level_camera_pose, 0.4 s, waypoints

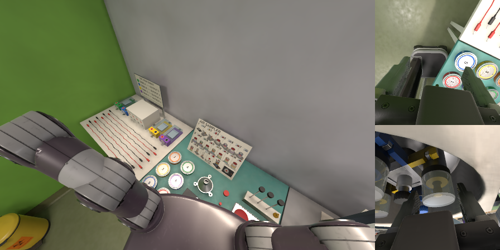R 637 757 -132, 30 85 -43, 82 0 57, 68. L -425 661 203, -1 100 0, 43 0 90, 94. Base. Camera 1728, 0 73 68, 100 0 0
R659689217530585457582500557068 L394665301499600500543500590094 B500500500

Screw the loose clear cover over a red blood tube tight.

R660690217515597479582500557068
